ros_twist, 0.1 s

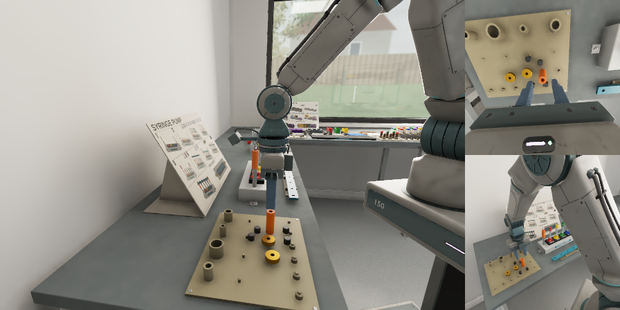R 506 -39 97, -1 0 -100, -34 -94 0, 38. Camera 679 421 338, -17 -95 -26, -98 18 -1

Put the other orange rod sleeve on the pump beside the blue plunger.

twist: {linear: {x: -0.001, y: 0.005, z: -0.027}, angular: {x: 0.00, y: 0.00, z: 0.00}}
gripper: {position: 0.038}
